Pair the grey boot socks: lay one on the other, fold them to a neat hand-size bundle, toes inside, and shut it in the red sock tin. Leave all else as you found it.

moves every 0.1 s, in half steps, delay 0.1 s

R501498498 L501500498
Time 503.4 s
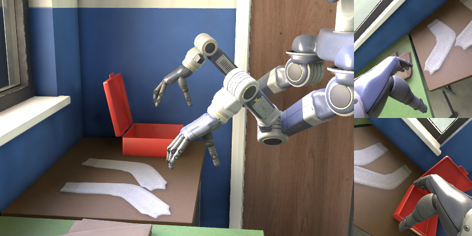C514 R497583655500600500400500498096t515488623i521606624m504606625r487607622l472604602e568581696 L511598539500600500600500502096t515512623i521394624m504394625r487393622l472396602e573588589

R501494498 L501494498
R503482497e500482500 L501482498e500482500
R503466497e500466500 L501466498e502466499
R504452499e498456499 L504454499e500456500
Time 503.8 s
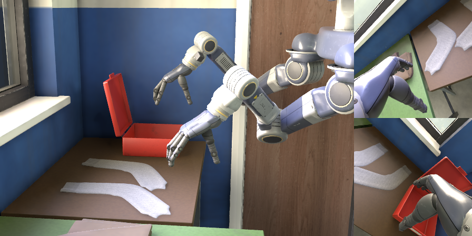C514 R497581655500600500400500498096t515488623i521606624m504606625r487607622l472604602e568580696 L511596539500600500600500502096t515512623i521394624m504394625r487393622l472396602e573587589

R504444499e494452500 L504446499e494452500
R501450498e496454499 L501450498e496454499
R501454498e498456499 L501456498e498456499
R501458498e500458500 L501460498e500460500
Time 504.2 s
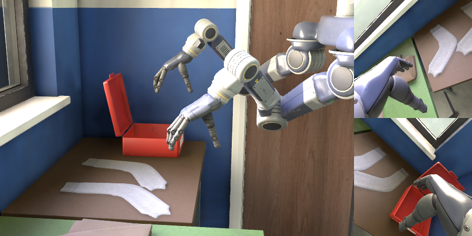C514 R497570655500600500400500498096t515488623i521606624m504606625r487607622l472604602e568570696 L511585539500600500600500502096t515512623i521394624m504394625r487393622l472396602e572576589

R501458498e500458500 L504458499e500460500
R501460498e500462500 L504462499e502462499
R503470497e504468499 L501472498e506468500
L501488498
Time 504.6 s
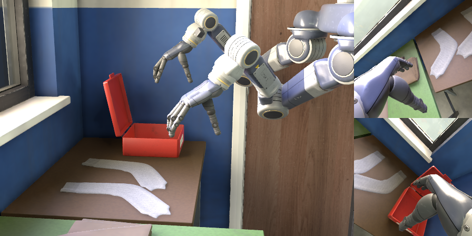C514 R497561655500600500400500498096t515488623i521606624m504606625r487607622l472604602e568561696 L512576539500600500600500502096t515512623i521394624m504394625r487393622l472396602e572568589

hold
hold
hold
hold
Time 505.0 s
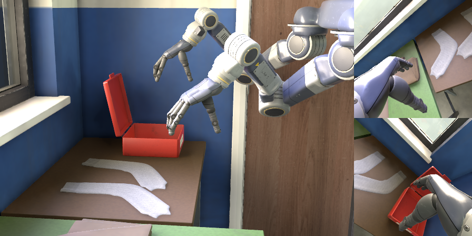C514 R497561655500600500400500498096t515488623i521606624m504606625r487607622l472604602e568559696 L511576539500600500600500502096t515512623i521394624m504394625r487393622l472396602e573566589

hold
R498496494501500502500
R488498487497500505500e489518480
R477502475496502509500e479538460
R468508467495502512500e474552443
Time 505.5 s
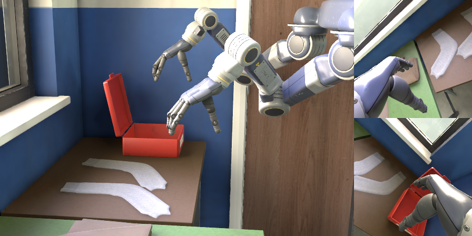C514 R495561654498600499400498498096t515488623i521606624m504606625r487607622l472604602e567560694 L512576539500600500600500502096t515512623i521394624m504394625r487393622l472396602e573565589

R464516460493504512500e474564426
R466530457492508510500e479572413
R472548458493512506500e490576401
R482566463496514501500e504574398
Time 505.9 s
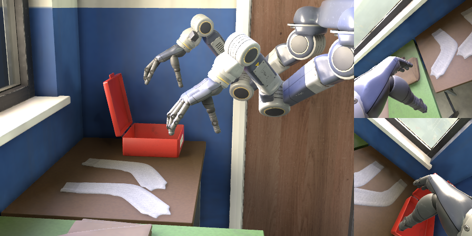C514 R487565646490599494400491502096t515488623i521606624m504606625r487607622l472604602e562573679 L511576539500600500600500502096t515512623i521394624m504394625r487393622l472396602e573566589

R496580470501514496500e517566402
R508586477506514490500e528556412
R516584483509512487500e532544427
R520572489509510487500e531534444
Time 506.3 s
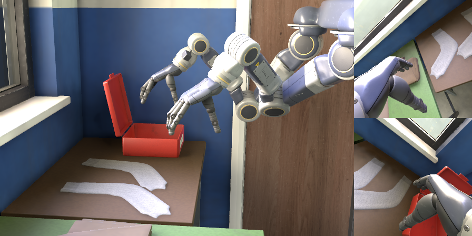C514 R486581640493600494401494513096t515488623i521606624m504606625r487607622l472604602e566588658 L511576539500600500600500502096t515512623i521394624m504394625r487393622l472396602e573565589

R519552493508508492500e523524463
R514528496505504495500e514512482
Re504504493
hold
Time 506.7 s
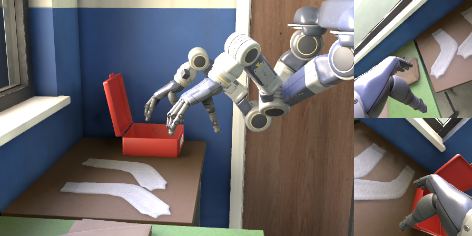C514 R489594638500600499402500518096t515488623i521606624m504606625r487607622l472604602e571594649 L511576539500600500600500502096t515512623i521394624m504394625r487393622l472396602e573566589

R502500499
hold
B501500500
B507500499
B517500496
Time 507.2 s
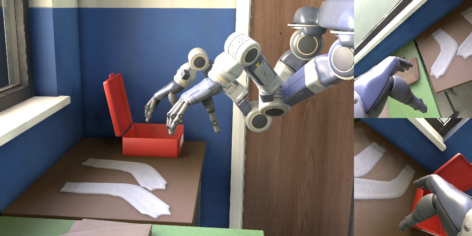C514 R489594639501600500402501518096t515488623i521606624m504606625r487607622l472604602e571594649 L511576539500600500600500502096t515512623i521394624m504394625r487393622l472396602e573565589

R498500499 B529499494
B539499492
B546499491
B550499490
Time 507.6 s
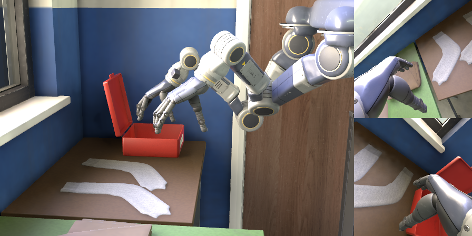C514 R479594641500600500402500520096t515488623i521606624m504606625r487607622l472604602e561594650 L500575541500600500600500500096t515512623i521394624m504394625r487393622l472396602e562565590

B551499490
B549499490
B544499491
B537499493
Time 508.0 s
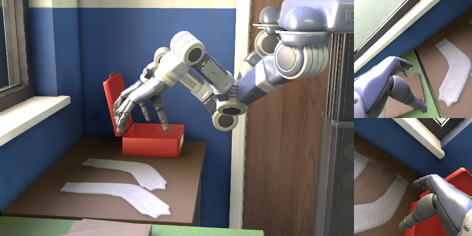C514 R458594645501600500403501522096t515488623i521606624m504606625r487607622l472604602e541594652 L476576545500600500600500497096t515512623i521394624m504394625r487393622l472396602e540565592

B528499495
B517499497
hold
hold
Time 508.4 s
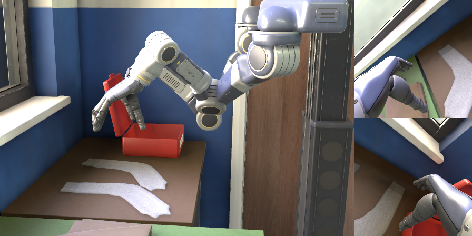C514 R446594649501600499403501524096t515488623i521606624m504606625r487607622l472604602e530594654 L462576548501600500600499495096t515512623i521394624m504394625r487393622l472396602e527565594

hold
hold
hold
hold
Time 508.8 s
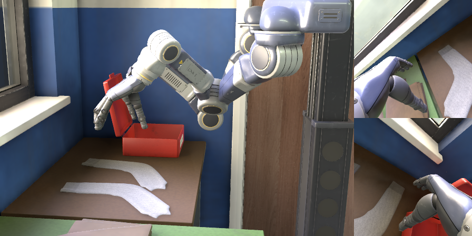C514 R448593649500600500403500524096t515488623i521606624m504606625r487607622l472604602e530594654 L463575548500600500600500495096t515512623i521394624m504394625r487393622l472396602e527565594

hold
hold
hold
hold
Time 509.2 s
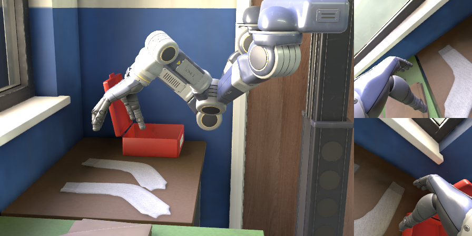C514 R447594649501600499403501524096t515488623i521606624m504606625r487607622l472604602e529594654 L462576548500600500600500496096t515512623i521394624m504394625r487393622l472396602e527565594

R497500499t500505501i500495501m500494500r500494500l500496502 L504504505500504500500t500495501i500505501m500506500r500506500l500504502
R493502498t500512501i500488501m500488500r500488500l500491505 L506508513500510500500t500489501i500512501m500512500r500512500l500509505
R491506499t500512501i500486501m500488500r500488500l500493504 L512514523500516500500t500488501i500513501m500512500r500512500
R487508498t500512500i500489500m500488500r500488500l501494503 L518522534500524500500t500487500i500511500m500512500r500512500l501506503
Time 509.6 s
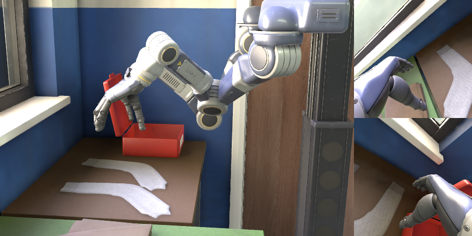C514 R446594649501600500403501524090t515494624i521599626m504600625r488600622l472600605e529593654 L463577549500600500600500492091t515506624i521401626m504400625r488400622l472400605e528566594

R481510500t500512500i500489500m500488500r500488500l501490503 L524528545500530500500t500488500i500511500m500512500r500512500l501509503
R478510499t500512500i500489500m500488500r500488500l500489502 L526532550500534500500t500488500i500511500m500512500r500512500l500510502
R477512499t500512500i500489500m500488500r500488500l500489501 L524532553502536499500t500488500i500511500m500512500r500512500l500511501e539520502
R477514499t500511500i500488500m500488500r500488500l500488500 L524534553502536499500t500496500i500501500m500501500r500505500l500507500e536516500
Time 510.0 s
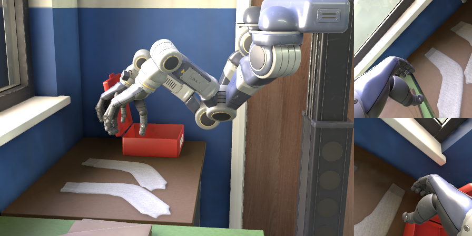C514 R442597649501600500403501524059t515510624i521583626m504584625r488584622l473587609e528593654 L467582559500600499596500471059t515490624i521417626m504416625r488416622l473412609e536571594

R477514499t500509500i500495500m500495500r500495500l500495500 L526534552500538500500t501487498i500505499m500503499r500505500l500506500e537520498
R478512499t500502500i500495500m500495500r500496500l500495500 L526532552501538502500t500498500i500504500m500504500l500504500e534522495
R477510499t500502500i500498500l500496500 L526532550503536501500t500498500i500503500m500502500r500502500e533520493
R477512499t500504499i500495499r500498500 L526534550502536499500t500489498i500508499m500505499e531518492
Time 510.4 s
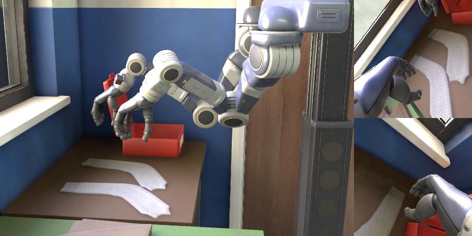C514 R436600649501600499403501524038t515521625i521573626m504574625r488574622l473577609e526591654 L472590570500600499584500445041t516479624i521424625m504422625r488424622l472421609e544576594

R477514499t500502500i500499500 L524532553500536500500t500501500i500501500m500501500e529516492
R478514499501500502500i500501500 L524534553500536500500i500499500e527516491
R478512499 L524532553500536500500e524514490
R477512499 L526532550502536499500e522514490
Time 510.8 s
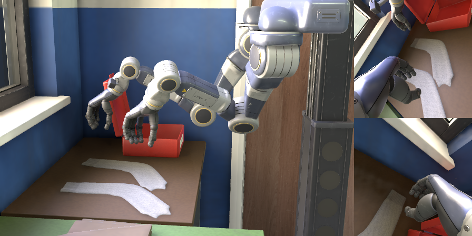C514 R431603649501600500403501524033t515522624i521570625m504571625r488572622l473574609e523590654 L477597582500600500566500425038t515479624i521426625m504425625r488424622l472422609e552580592

R478514499 L525534549502534499500e520514489
R480520498 L522540547500532500500e519514487
R483532499 L517548539500526500500e520514485
R489546499 L513556527502518499500e519518481
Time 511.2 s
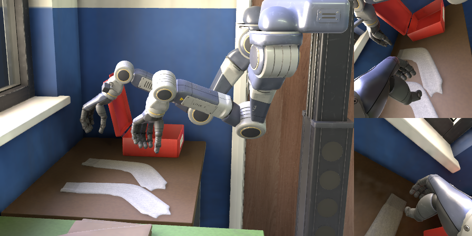C514 R426607649500600500403500524034t515522624i521572625m504571625r488572622l473574609e521588654 L482606594500600500544500410042t515481624i521425625m504425625r488424622l472422609e557583589

R495554497 L509560514502510499500e518520479
R499554498 L506558504501506502500e517516482
R501542497 L504544499501502502500
R504528499 L501528497
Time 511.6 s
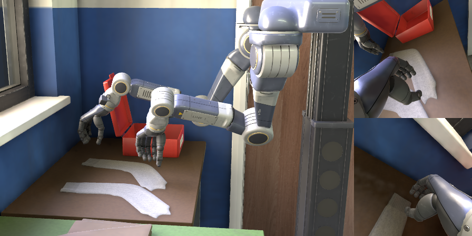C514 R424618649500600500403500524034t515522624i521572625m504571625r488572622l473574609e523590653 L483618598500600500535500406042t515481624i521425625m504425625r488424622l472422609e561587585

R502512499 L502512499
hold
hold
hold
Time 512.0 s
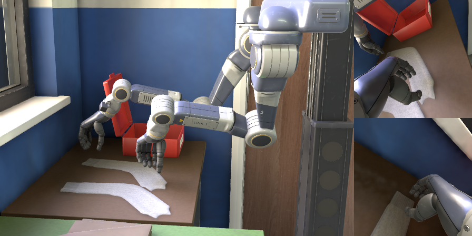C514 R424622649500600500403500524034t515522624i521572625m504571625r488572622l473574609e525591653 L483622598500600500535500406042t515481624i521425625m504425625r488424622l472422609e562588584

hold
hold
R503496497 L503498497
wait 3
Le496510489
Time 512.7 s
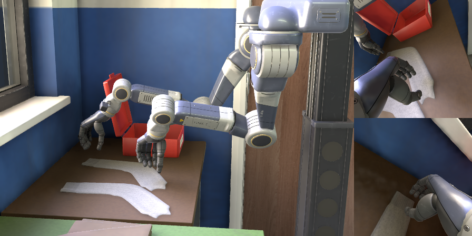C514 R424622649500600500403500524034t515522624i521572625m504571625r488572622l473574609e525591653 L484622598500600500535500406042t515481624i521425625m504425625r488424622l472422609e562588584

Le495528461
Le493538443
Le490538438
Le488532441
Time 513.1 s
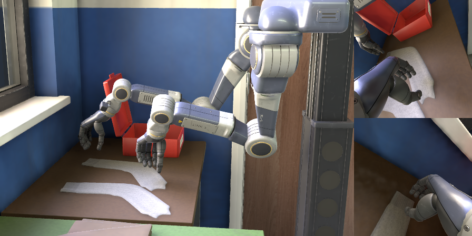C514 R424622649500600500403500524034t515522624i521572625m504571625r488572622l473574609e525591653 L483622598500600500535500406042t515481624i521425625m504425625r488424622l472422609e562593577

Le487526443
Le486522446
Le485518450
Le485514456
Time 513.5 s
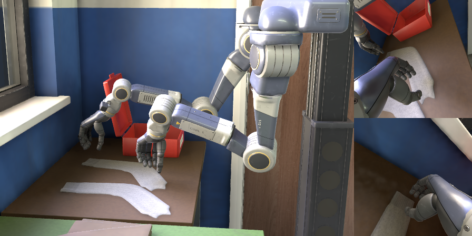C514 R424622649500600500403500524034t515522624i521572625m504571625r488572622l473574609e525591653 L484622598500600500535500406042t515481624i521425625m504425625r488424622l472422609e560599564

hold
hold
hold
R502508499 L502508499
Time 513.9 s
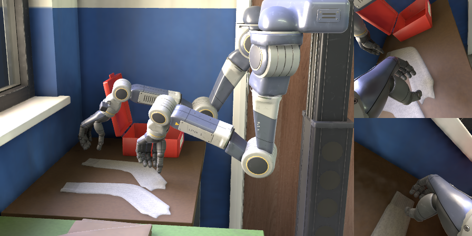C514 R424622649500600500403500524034t515522624i521572625m504571625r488572622l473574609e525591653 L484622598500600500535500406042t515481624i521425625m504425625r488424622l472422609e558601558

R502520499 L502520499
R503534497 L502536499
R501542497 L502544499
R502538499 L502540499
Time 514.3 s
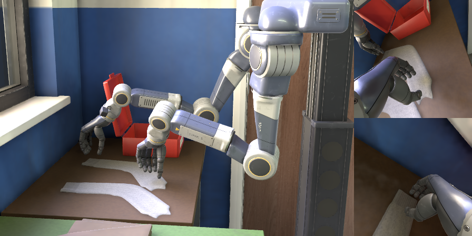C514 R424628649500600500403500524034t515522624i521572625m504571625r488572622l473574609e526592652 L484628598500600500535500406042t515481624i521425625m504425625r488424622l472422609e559602556

R502530499 L502532499
R502520499 L502522499
R502512499 L502512499
hold
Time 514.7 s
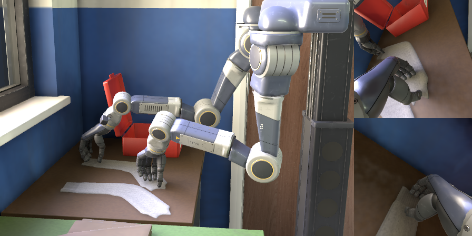C514 R424634649500600500403500524034t515522624i521572625m504571625r488572622l473574609e527592652 L483634598500600500535500406042t515481624i521425625m504425625r488424622l472422609e561602552

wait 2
R502500499 L501500497
L499502498
R500502500 L500504500
R499504503 L500506500
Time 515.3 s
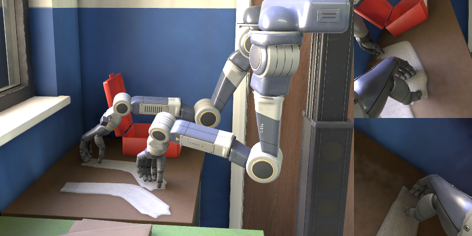C514 R424634649500600500403500524034t515522624i521571625m504571625r488572622l473574609e527592652 L483635598500600500535500406041t515481624i521425625m504425625r488424622l472422609e561603552

R499506503
L501506497i500499501
Rm500501500 Li500498501
Lt499500501m500499501
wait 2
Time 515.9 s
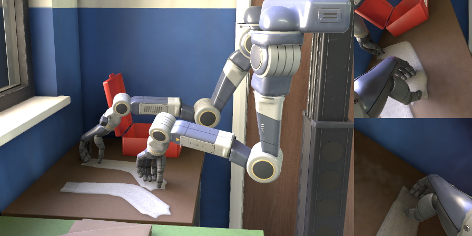C514 R423635649500600500403500524034t515521625i521571625m504571625r488572622l473574609e526592652 L483635598499600501535501406041t515481625i521425626m504425625r488424622l472422609e561602552

Rt500501499 L500508500i500498500
Rt500506499i500496500m500496500r500495500l500495500 Lt500494500i500506500m500505500r500505500l500505500
Rt500505500
R503504501i500495500m500496500r500495500l500495500 L502506499t500493499i500506500m500505500r500505500l500505500
R506502498t500503500i500495500m500496500r500495500l500495500 L502506499t500493499i500507499m500505500r500505500l500505500
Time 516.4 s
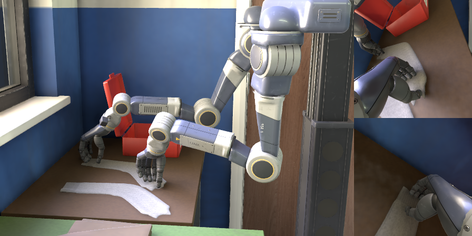C514 R423635649500600500403500524028t515525624i521568625m504568625r488568622l472570609e526592652 L483635598499600501535501406036t515479625i521429626m504428625r488428622l472426609e561602552

Rt500504500i500495500m500496500r500495500l500495500 L501504502t500494500i500507500m500505500r500505500l500505500
R508502497t500504500i500495500m500496500r500495500l500495500 L501504502t500496500m500505500r500505500l500505500
R508502499t500504500i500495500m500496500r500495500l500495500 L501504502t500496500i500506500m500505500r500505500l500505500
R508502499t500505500i500495500m500496500r500495500l500495500 L501504502t500495500i500507500m500505500r500505500l500505500
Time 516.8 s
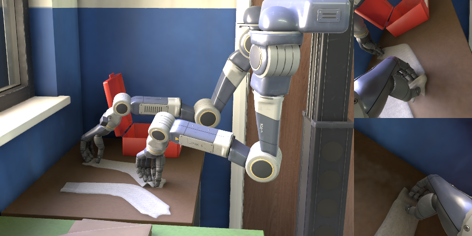C514 R424635649500600500403500524020t515528624i521563625m504563625r488562622l472564609e527592652 L483635599499600501535501406023t515472625i521435626m504434625r488434622l472432609e560602553

R508502497t499505500i500495500m500496500r500494500l500495500 L501504502i500507500m500505500r500505500l500505500
Rt499505500i500495500m500496500r500494500l500495500 L501504502t500495500i500507499m500505500r500505500l500505500
R506502498t500505500i500494500m500496501r500494500l500495500 L501504504t500495500i500508499m500505500r500505500l500505500
R508502497t500506500i500494500m500496501r500494500l500495500 L501504504t500495500i500507500m500505500r500505500l500505500
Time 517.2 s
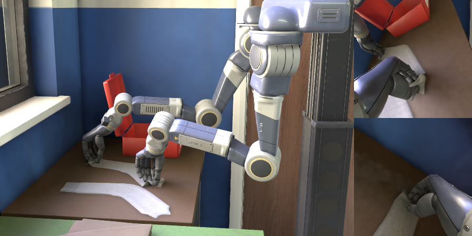C514 R425634649500600500403500524009t515533625i521557626m504558625r488555622l472557609e528593652 L482634600499600501535501406011t515467625i521442626m504441625r488440622l472438609e560602554

R508502499t500506500i500494500m500495500r500494500l500495500 L501504504t500494500i500506500m500505500r500505500l500505500
R508502499t500507499i500493498m500494499l501495500 L501504504t500494499i500507498m500505500r500505500l501505500
R508502497t500507499m500494499 L501504504t500493499i500506498m500505500r500506500l501505500
R506502498t500505499i500497499m500495500 L501504504t500496499m500506500r500506500l500505500
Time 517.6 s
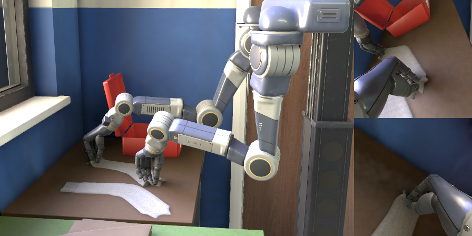C514 R426634649500600500403500524000t515537625i521551626m504553626r487548622l472551609e529594652 L482634601499600500535501406001t515464625i521448626m504447626r488447622l472445609e560602555

R506502498t500507498i500497499m500499500 L501504504i500502500m500506500l500505500
R506504498t501514496i499493497m500498498 L501504504t501490497i499505498m500502498
R506502498t502519494i499491497m500497498 L501504504t501483495i499508497m500502498
R506500498t502521493i498490496m500496498 L501502502t502478493i499509497m500503498
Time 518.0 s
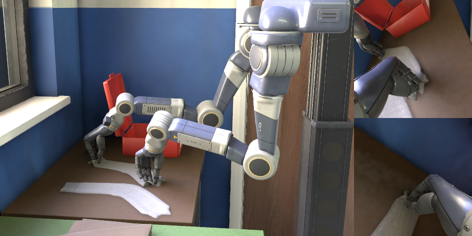C514 R426634648500600500403500524000t515536626i521549625m504550626r488548622l473549609e529594652 L482634602499600500535500406000t515465626i521450625m504451626r488452622l472451609e559602556

R504494501 L501496502m500504498
R503480501 L503482501
R502464499 L502464499
R503446495 L503448497
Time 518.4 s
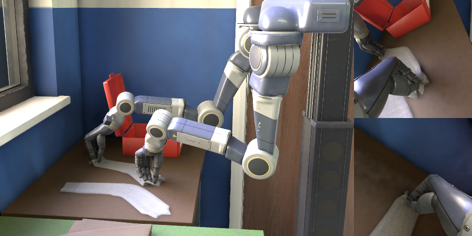C514 R427633648500600500403500524000t514538625i520551626m504550625r488547622l473549609e529594652 L481633602500600500535500406000t515463625i522449626m504450626r488453622l472451609e559601557

R503436491 L504438492
R502432480500498500500 L506432485500498500500
R502432468500496500500 L509432476499496498500i498511496
R504436454500494500500 L511438465499494498500
